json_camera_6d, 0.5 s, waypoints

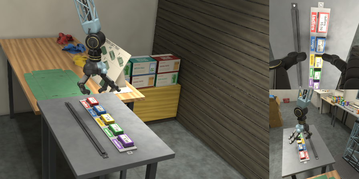R -208 16 1743, -7 91 40, 88 -13 45, 44, tips 0 -34 159, 30 118 163, 0 33 161, -30 124 157. Camera 846, 10 -91 -39
{"arm": {"position": [-0.208, 0.016, 1.743], "rotation": [-0.462, -0.389, 0.797, 0.884, -0.127, 0.450], "gripper": 0.044, "thumb": [0.000, -0.034, 0.159], "index": [0.030, 0.118, 0.163], "middle": [0.000, 0.033, 0.161], "ring": [-0.030, 0.124, 0.157]}}

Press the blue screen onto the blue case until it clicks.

{"arm": {"position": [-0.260, -0.015, 1.702], "rotation": [-0.462, -0.390, 0.796, 0.883, -0.120, 0.454], "gripper": 0.070, "thumb": [0.000, -0.048, 0.175], "index": [0.030, 0.124, 0.156], "middle": [0.000, 0.046, 0.177], "ring": [-0.030, 0.124, 0.157]}}
